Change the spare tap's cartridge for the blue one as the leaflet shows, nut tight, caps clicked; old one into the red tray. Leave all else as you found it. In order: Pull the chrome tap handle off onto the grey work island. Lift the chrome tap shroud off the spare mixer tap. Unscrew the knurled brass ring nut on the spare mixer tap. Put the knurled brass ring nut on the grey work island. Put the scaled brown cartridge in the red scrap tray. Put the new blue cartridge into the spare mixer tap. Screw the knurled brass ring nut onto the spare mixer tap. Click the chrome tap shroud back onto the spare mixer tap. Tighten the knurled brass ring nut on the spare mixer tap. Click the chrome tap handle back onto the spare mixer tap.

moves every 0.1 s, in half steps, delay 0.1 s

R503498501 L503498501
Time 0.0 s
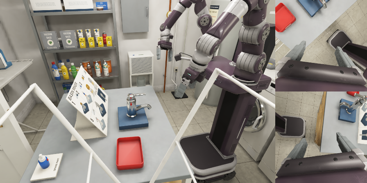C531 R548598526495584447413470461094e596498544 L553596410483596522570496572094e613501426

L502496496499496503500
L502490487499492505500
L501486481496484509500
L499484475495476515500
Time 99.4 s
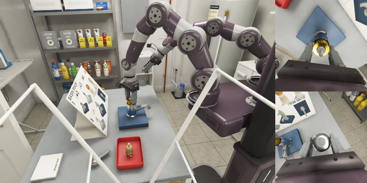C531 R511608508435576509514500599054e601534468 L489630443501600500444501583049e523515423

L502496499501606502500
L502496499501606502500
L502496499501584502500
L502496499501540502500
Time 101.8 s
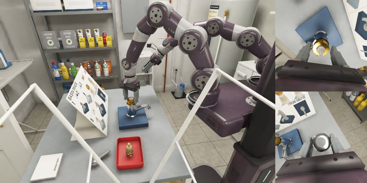C531 R511608508435576509514500599054e601534468 L489630443500600500412500548062e524514423

L502498499500394500500
L502498499502394499500
L503498498502392499500
L503498498500392500500
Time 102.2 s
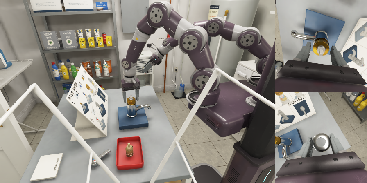C531 R511608508435576509514500599054e601534468 L489630443500600500405500468062e524514423

L502498499500392500500
L503498501502392499500
L502498499502394499500
L502496499500394500500
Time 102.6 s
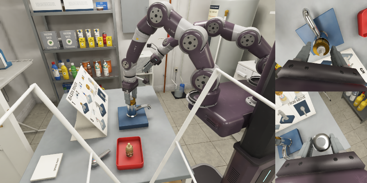C531 R511608508435576509514500599054e601534468 L489630443500600500459500409062e524515423

L503496498500392500500
L503498498500392500500
L502498499500392500500
L503498501503392501500
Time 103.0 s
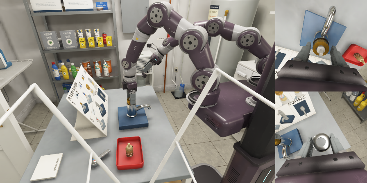C531 R511608508435575509514500599054e601534468 L489630443500600500540499408062e524515423

L504498500503394501500
L503498498500416500500
L502498499500460500500
hold
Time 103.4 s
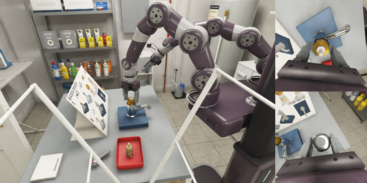C531 R511608508435575509514500599054e601534468 L489630443500600500588500453062e524515423

hold
L503496498500500500460
L503496498500500500460
L502498499500500500460
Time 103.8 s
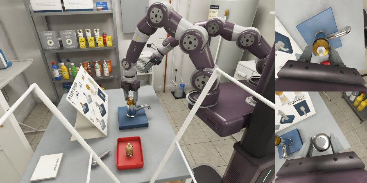C531 R511608508435576509514500599054e601534468 L489630443500600500589500455049e524515423

L502498499500500500490
L502498499500526500490
L502498499500570500490
L502498499500598500500
L502498499498604501500
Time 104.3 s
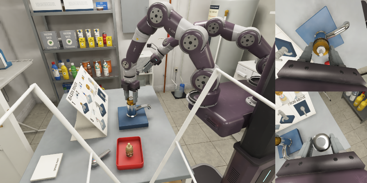C531 R511608508435576509514500599054e601534468 L489630443500600500575500433049e524515423

L502498499499608503500
L502496499500608500500
L502496499500608500500
L502496499498608501500
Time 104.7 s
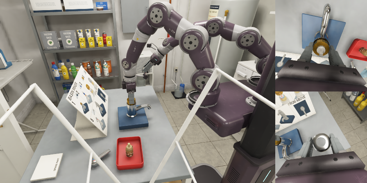C531 R511608508435576509514500599054e601534468 L489630443500600500503500400049e524515423

L502496499499606503500
L502496499499606503500
L502496499498608501500
L502496499498608501500
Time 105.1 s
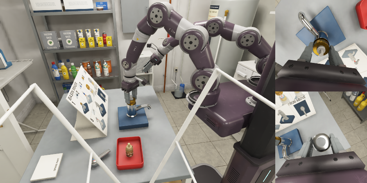C531 R511608508435576509514500599054e601534468 L489630443500600501429501430049e524515422

L502496499499606503500
L502496499499608503500
L502496499499608503500
L502496499499606503500
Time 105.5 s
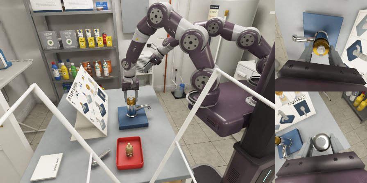C531 R511608508435576509514500599054e601534468 L489630443501600500400501505049e524515422

L502496499499608503500
L502496499499608503500
L502496499501608502500
L502496499501608502500
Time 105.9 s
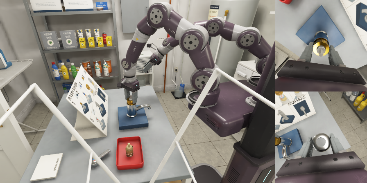C531 R511608508435576509514500599054e601534468 L489630443501600499435501576049e524515423

L502496499501608502500
Re498504501 L502496499501608502500e495494503
L502496499501582502500
L502496499500538500500
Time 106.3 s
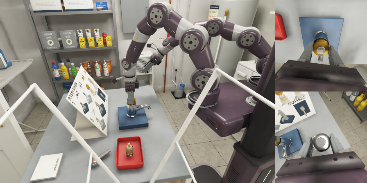C531 R511608508435576509514500599054e601534468 L489630443500600500512500599049e524515423

L502496499500510500500
hold
hold
L502496499501500502513
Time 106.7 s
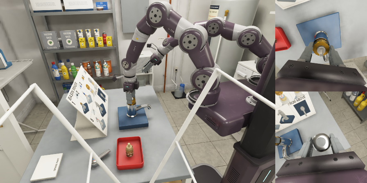C531 R511608508435576509514500599054e601534468 L489630443500600500529500596049e524515423

hold
hold
hold
L503498498500474500500
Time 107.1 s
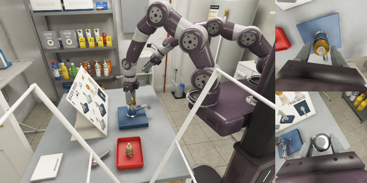C531 R511608508435576509514500599054e601534468 L489630443500600500529500596062e524514423

L503498498502432499500
L503498498502402499500
L503498498500392500500
L503496501500392500500
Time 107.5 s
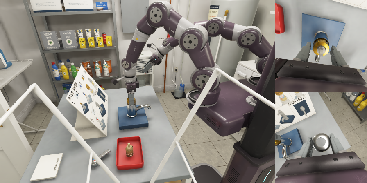C531 R511608508435576509514500599054e601534468 L489630443500600500475500597062e524514423

L503496501500394500500
L503498498500392500500
L503498498502392499500
L502498499502392499500
